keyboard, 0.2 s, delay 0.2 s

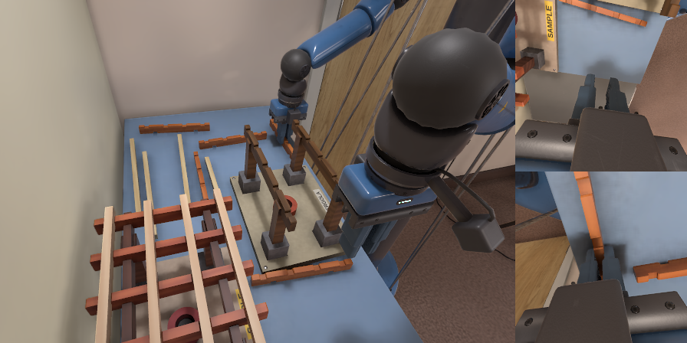R 118 518 719, 0 100 0, -95 0 -32, 10. L 156 317 221, 0 100 0, 96 0 28, 18. Base. Camera 1299, 5 68 74, 100 -8 0

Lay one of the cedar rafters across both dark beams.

R> r23 e2 x10
